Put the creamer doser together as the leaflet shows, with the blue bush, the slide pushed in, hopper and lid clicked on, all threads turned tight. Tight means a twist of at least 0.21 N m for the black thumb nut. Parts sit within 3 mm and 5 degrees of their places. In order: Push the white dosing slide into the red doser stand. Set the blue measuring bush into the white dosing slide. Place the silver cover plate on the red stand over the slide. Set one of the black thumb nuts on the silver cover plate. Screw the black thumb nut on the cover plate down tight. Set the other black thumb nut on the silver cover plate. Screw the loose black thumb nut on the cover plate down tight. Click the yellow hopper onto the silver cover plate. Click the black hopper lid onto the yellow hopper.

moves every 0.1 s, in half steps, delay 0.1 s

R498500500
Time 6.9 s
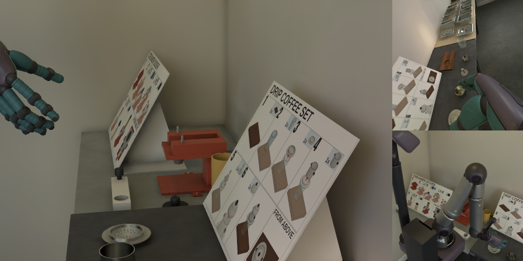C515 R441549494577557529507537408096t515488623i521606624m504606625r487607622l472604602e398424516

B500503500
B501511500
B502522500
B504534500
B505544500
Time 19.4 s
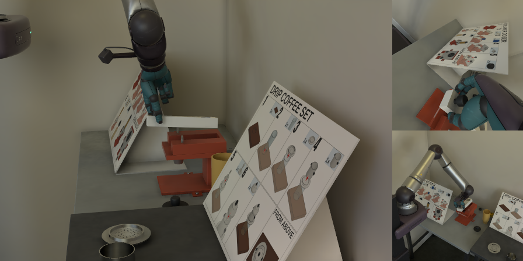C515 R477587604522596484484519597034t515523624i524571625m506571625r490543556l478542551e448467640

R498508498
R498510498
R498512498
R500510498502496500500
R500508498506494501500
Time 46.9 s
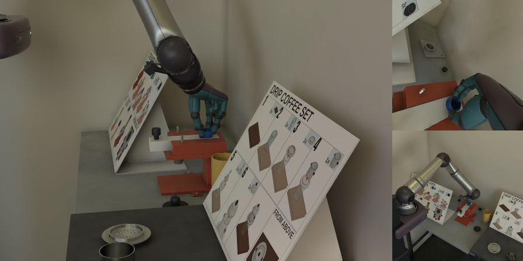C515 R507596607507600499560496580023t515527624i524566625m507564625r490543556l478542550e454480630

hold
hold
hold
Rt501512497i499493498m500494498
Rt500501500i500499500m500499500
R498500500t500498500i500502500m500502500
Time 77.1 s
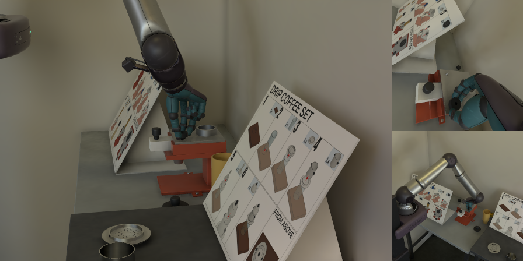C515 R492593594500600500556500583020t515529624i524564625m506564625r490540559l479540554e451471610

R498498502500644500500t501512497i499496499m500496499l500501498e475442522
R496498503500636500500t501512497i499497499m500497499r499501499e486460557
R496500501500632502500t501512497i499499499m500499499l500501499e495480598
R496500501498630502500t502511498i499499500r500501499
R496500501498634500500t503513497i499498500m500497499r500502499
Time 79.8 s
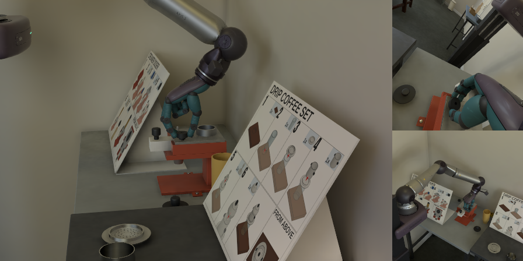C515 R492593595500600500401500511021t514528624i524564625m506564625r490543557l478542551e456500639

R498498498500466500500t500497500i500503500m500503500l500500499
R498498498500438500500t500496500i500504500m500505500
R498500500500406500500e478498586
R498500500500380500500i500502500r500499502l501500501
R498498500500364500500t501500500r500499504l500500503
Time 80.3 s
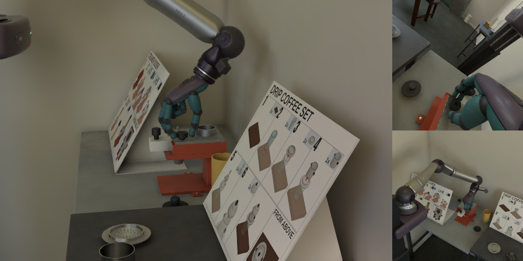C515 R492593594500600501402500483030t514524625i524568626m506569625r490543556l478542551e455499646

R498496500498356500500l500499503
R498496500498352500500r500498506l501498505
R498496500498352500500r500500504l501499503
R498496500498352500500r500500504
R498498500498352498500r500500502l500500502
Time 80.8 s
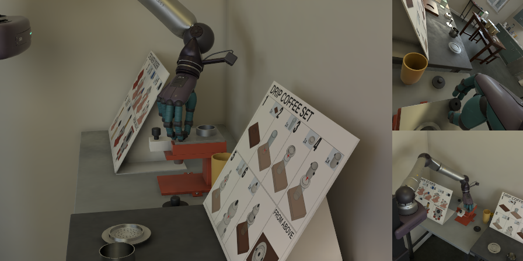C515 R492593594500600501460501409030t515524625i524569626m506569625r490541562l478540556e445492668

R496498501498352498500r500499503
R496498499498352498500
R496498501500352498500l500500501
R498498502502352498500e531394292
R503494506503356495500
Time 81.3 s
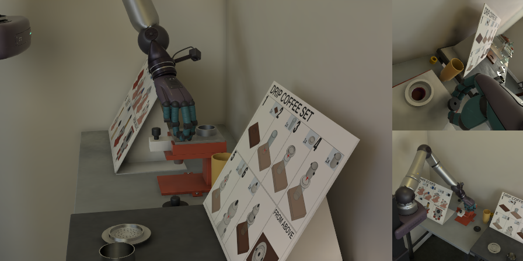C515 R491594593498600500557501418030t515524625i524569626m506569625r490540566l478540558e444471657

R503492508503362495500l501499501
R501494508505368495500
R499494504505376495500
R500494500503380495500e484498357
R500494498504376497500e503526423
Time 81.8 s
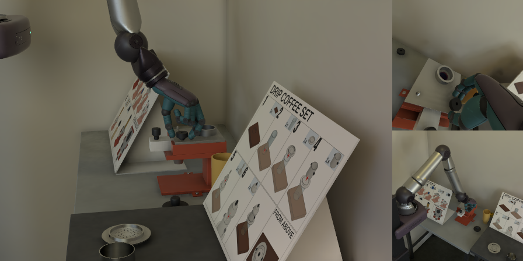C515 R492594595499600499600501500030t515524625i524569626m506569625r490540566l479539559e446460617

R498498498502366500500
R494500499502358502500
R491500495501354504500
R491500493501354504500t498503499
R491500495501354504500t499503499
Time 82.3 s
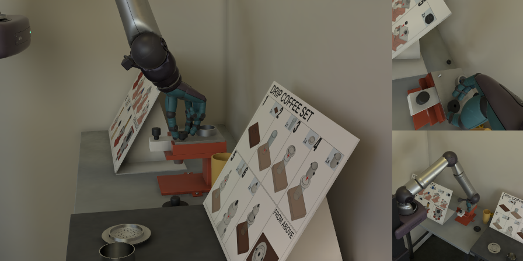C515 R493593595502600500560499580032t516522625i524569626m506569625r490540566l479539559e448467606

R493500495500352502500t499503499
R495500497500354502500t500501500
R497498496498368502500
R498498498498386502500
R498498498498422502500t500499500
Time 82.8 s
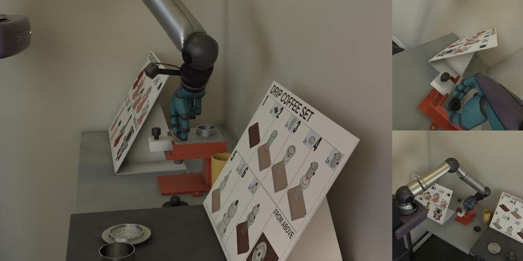C515 R492593595501600500464500593029t515525624i524569626m506569625r490540566l479539559e454482609

R498498498
hold
hold
hold
R500498500t500504500i500495500m500495500
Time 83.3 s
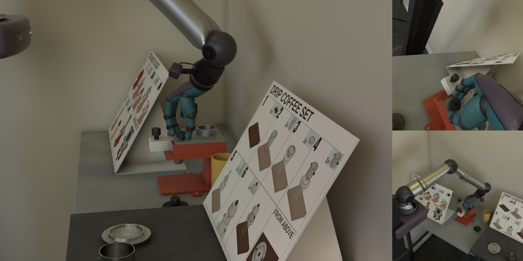C515 R492593594500600500434500576030t515524624i524569626m506569625r490540566l479539559e455487613

R500498500500504500500
R500498500502508500500t500504500
R498498500502514500500i500498499m500499499
R498498500500538498500t501513497i499493498m500494498r500500498l500500498
R498498500500566498500t502522493i498489497m499490496r500500497
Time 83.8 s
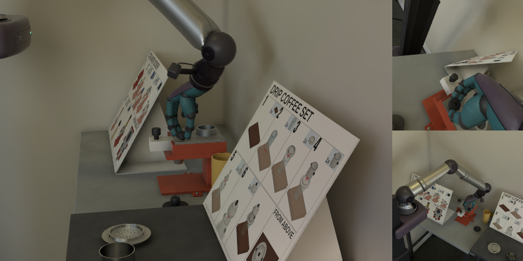C515 R492593594500600500438499579024t515527624i524565625m506565625r490540566l479539559e455487612

R498498500500598500500t503523492i498489496m499489495l501500497
R498498500500622500500t503522493i498488497m499489496r500500497e477440467
R498498502500638500500t503519494i499490497m500490496r500500497l501501497
R498496502500644500500t503518495m500491497r500500497
R500498500500646500500t502516496i499492498m500493498r500500497l500500498
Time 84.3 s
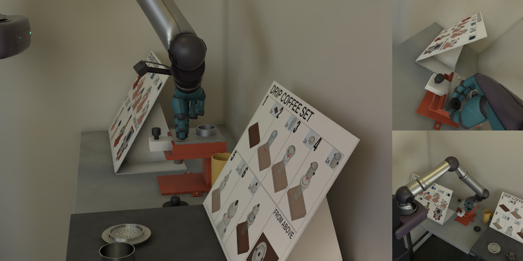C515 R492593594500600500509500600020t515528624i524563625m506563625r490540561l479540555e452477608

R500498500502646498500t502512497i498494499m500495499r500500497l500500498
R500498500500646498500t501510497i499496499m500497499l500500498
R498498500500642500500t500507498i499498499m501500500r499501498l500501498
R496498501500634502500t500506499i499499499m501501500l500501500
R492500501500626502500t501505499r499502500l500501501e501478593
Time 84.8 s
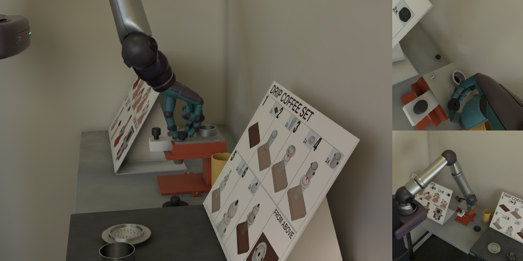C515 R493593594501600501589499545022t514526624i524562625m506562625r490540558l479540552e446463607

R492500501498624502500t503507499r500501502l500500502e514502656
R496500501498628500500t503510498i500497500m500498500r500501501l500500501e511520694
R498498500496634501500t503512497i500495499m499496498r500501499
R498498498496640499500t503512497i499494498m499495498r500501498l500501498
R498500500496644501500t503510498r500501498
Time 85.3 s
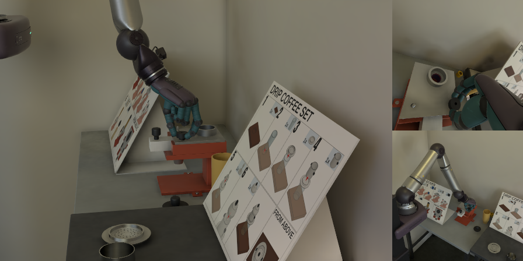C515 R492593594499600501590501457021t514528624i524564626m506564625r490542558l478541553e447462633

R500498500498646500500t502509498i499495499m500497499r500501498
R501498504498646498500t500511498i499494499e469612658
R501498504498646498500t500511497l500500499
R501498504498646500500t500510498i499495499m500499500
R500500502498646500500t501508498i499497499m500499500
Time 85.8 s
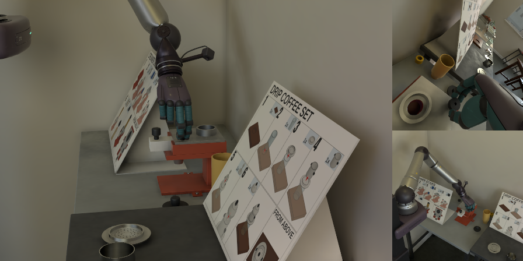C515 R492593594500600501510501401021t515527624i524563625m506563625r490543556l478542551e442479667

R500500502498646502500t502506498i499498499m501500500r500500501l501500501
R500500500498646502500t502504499r500499502l501499502
R500500498500646502500m500499500r500499503l501499503
R500500498500646502500t502507499i499495499m499497499r500499502
R500498498502640502500t503512497i499493498m499495498
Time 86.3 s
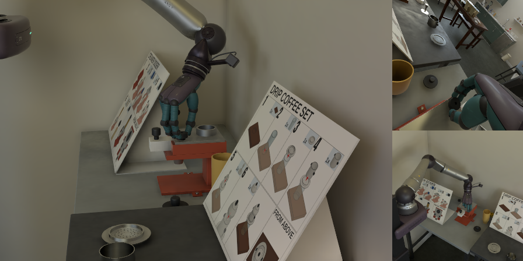C515 R492593595501600500420501440022t514528624i524564625m506564625r490542559l479541553e449495660

R499498496502626502500t503513497i498492498m500494498r500500498l500501499
R499498496502600502500t502512497m500495499l500501498
R497498496502562502500m500496499
Rt501511497i499494498r500501498l500500498
Rt502509498m500497499
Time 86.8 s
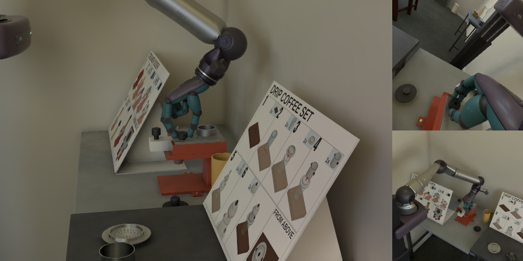C515 R492593595500600500400500509020t515528624i523564625m506563625r490542557l478541552e456499639

Rt502508498i499495499m500498499
Rt502507498
Rl501500501
Rr500500501
Rt502508498
R497500496t502510498
Ri499494498m500497499r499500499
Rl500500499
hold
Ri500495499
hold
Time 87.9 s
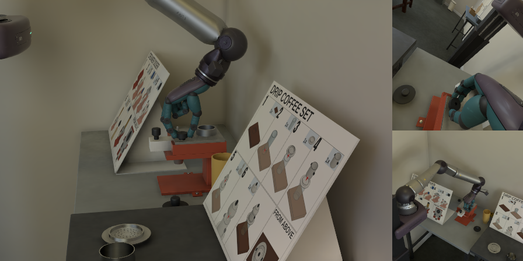C515 R492593594500600500401500511021t515528624i524564625m506563625r489543556l478541551e456499637

Rt502508498i499496499m500498499
R498500498500496500500t501503500i499498500m500499500
R498500498500488500500t500499500i499501500m500501500
R498500498500466498500t500497500i500503500m500503500e493504535
R500500498500438498500t500496500i500504500m500504500
R500500500500406498500i500503500
R500498500500380500500t500499500i500503500m500503500r500499502l500499501
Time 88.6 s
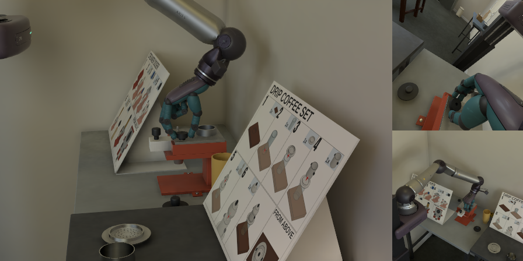C515 R492594594500600500400500496027t514525624i523567626m506566625r489543556l478541551e456499642

R498496500500364500500r501497503l501498503
R498496500498356500500t501501500r500498506l501499505
R498496500498352500500r500499504l501499503
R498496500498352500500r500500503l500500502
R498496500498352500500r500500502l500500502
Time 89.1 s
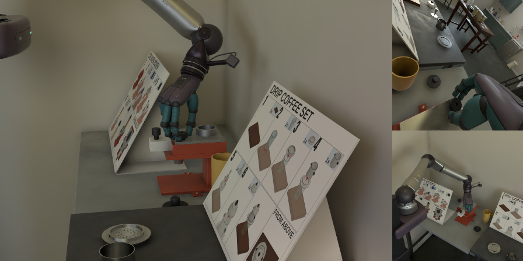C515 R492594594501600501442501419030t515524624i523569626m506569625r490540561l479540555e447493663

R498496500498352500500r500500502l500500502
R496498501498352498500r500500502
R496498501498352498500r500500502l500500502
R496498501500352498500r500500502
R499496504500352498500e528404310
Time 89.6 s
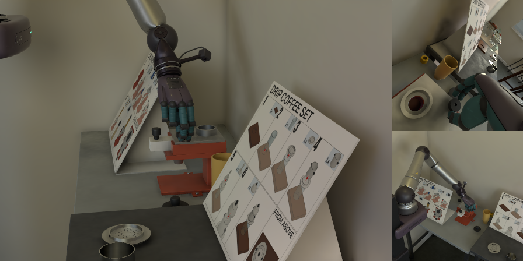C515 R492594594499600500540501408031t516524625i523569626m506569625r490540564l478539558e443476663

R501496506501354496500r500500501l501500501
R501494508503358495500e510448295
R501494506505364495500e499470308
R501494504506368497500e496490341
R498494502504368497500e503516395
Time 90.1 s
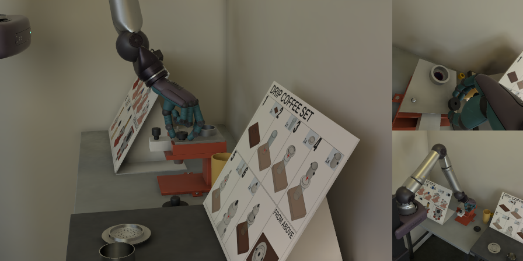C515 R492594594499600498599501484030t515524624i523569626m506569625r490540566l479539559e447461626

R496496501504362499500
R494498499502358502500e520552455
R492500497503354504500
R491500495501354504500t499502500
R493498495500352502500
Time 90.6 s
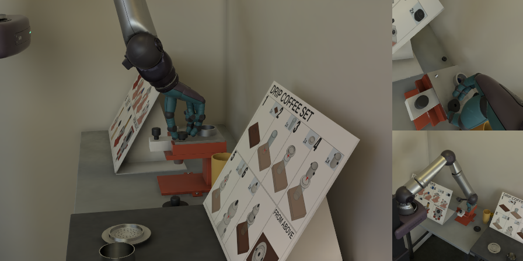C515 R493593595501600499569500572032t516523625i523569626m506569625r490540566l479539559e449467611

R493498495500352502500
R495498495500352502500
R495498497500360502500
R497498496500374502500
R500498498500400502500t500499500
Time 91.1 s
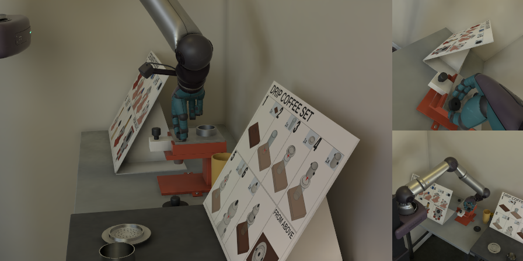C515 R492594594501600500474500597030t515525625i523569626m506569625r490540566l479539559e454482612

R500498500500438502500
hold
R498498498
hold
hold
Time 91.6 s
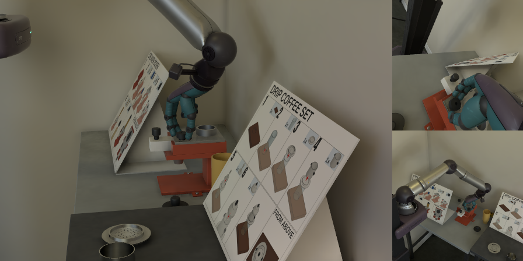C515 R492593594500600501435500576031t515524625i523569626m506569625r490540566l479539559e456488615

R498498500t500505500i500495500m501497500
R498498502500504500500t500506500m501495500
R496498503500506500500t500502500i500498500m500498500
R498498502500514500500t501509498i500495499m500496499r500500499l500500499
R498498500500538500500t502520494i499491497m499493497r500500497l500500497
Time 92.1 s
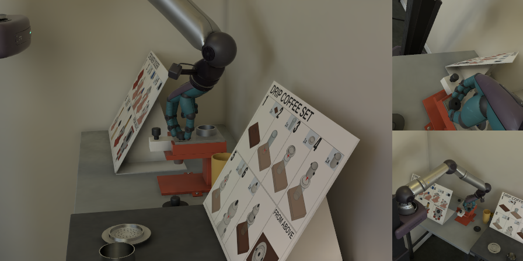C515 R492593594500600500436499577025t515526625i524566626m506566625r490540566l479539559e456488615

R498498500500566500500t502524492i499489496m499490496
R496498501500598500500t502520493i499491497m499492496r500500497l501500497
R498498502500622500500t503519494m500492497r500500497l501501498e480438473
R498498502500638500500t503518495i498492498l501501498
R498498502500646500500t503517495m500493498r500500497l500500498
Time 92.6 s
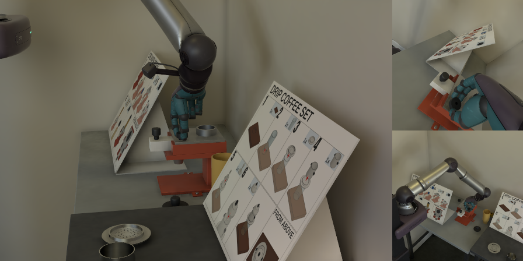C515 R492594594500600500488500599020t514529624i524563625m506564624r490540561l479540555e454482612

R498498502500648500500m500494498l500500498
R500498502500648498500t502515496i499493498m500495498r500501497l500500498
R500498502500646498500t502514497i499495499m500496499l500501498
R500498502500646500500t502512497m500497499r500501498
R498498500500642500500t501512497i499497499m500498500r500501498l500501499e483454555
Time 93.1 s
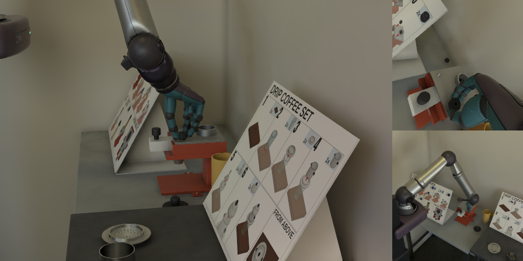C515 R492593594501600500579499561021t515527625i524563625m506563624r490541558l479541552e449467611

R496498501500640502500t501509498i499499500m500500501l500501499e495478608
R496498501498638502500t501508498m500501500r499502500l500501500
R496500501498638500500t502506499i499500500m500501500r499501501l500500501
R496500499498640500500t503505499r500500503l501499502e488532687
R496500499498644500500t503506499r500499503l501499503
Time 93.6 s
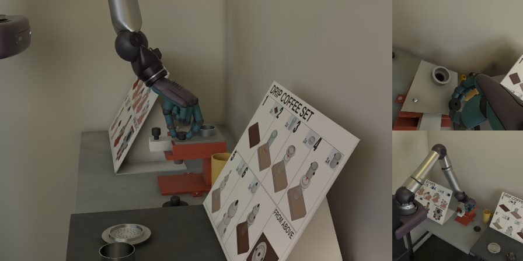C515 R492594594499600501595501468022t514527625i523564626m506565625r490542557l478542552e447462630

R498498498498646500500t502508498i500497499m500498499
R500498502498646498500t501511498i500494499m500496499r500500499l501500500
R501498504498646498500t501513497i499493498m500496499r500501498l500500498
R505498507498646498500r500501497e488616590
R505498505498646500500t504511498i499496499m500500499l500501498
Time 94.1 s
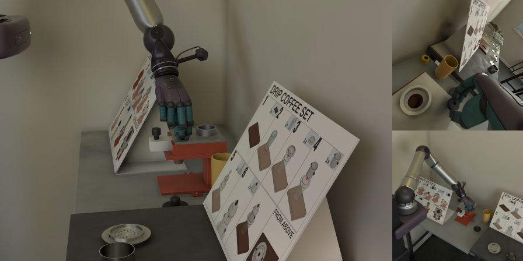C515 R491594594500600501522501403020t513528624i524564625m506561624r490542558l479541553e442477665

R505498503498646502500t505508498i499497499m500501500l500501499
R504498501498646502500t506506499i500498499m500502500
R504498499498646502500t505504499m500501501r500500501l500499502
R502498498498646502500t505505499i499496499r500499502
R501498496500646502500t506508498i499494498m500497499
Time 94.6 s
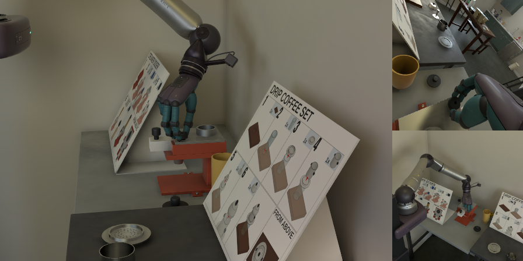C515 R492594595501600500428501431021t513529624i524566625m506564625r490542557l478541552e448494663

R499496494500634502500t506511497i499492498m500495498r500500499l501500499
R499496494502618502500i499492498r500501498
R499496494502584502500t505513497l500501498
R499496494502550502500
Rr500501499
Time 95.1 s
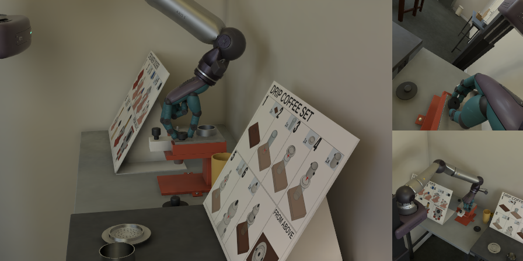C515 R492594595500600500400500506020t514529624i524565625m506562624r490542557l478541551e456499641

Rt505512497m500498499
Rt505510498i499494499
Rt505509498m500499500
R497498492498496500500t503506499i499496499
R497498492498492500500t500502500i500499500m500499500
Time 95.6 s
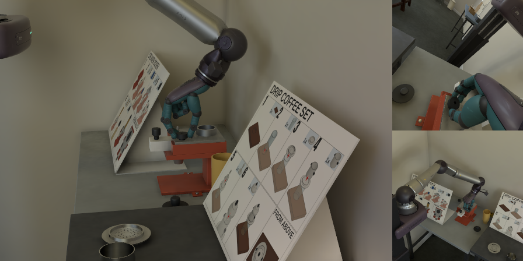C515 R492594595500600501401500512020t515528624i524565626m506562624r490543556l478542551e456499638

R497498492498478500500t500499500i500502500m500501500
R497498494498454500500t500497500i500504500m500504500e491502540
R497498494500424498500t501497500i500504500m500505500
R500500498500394498500
R500498500500372500500r500499501l500500501e460480617
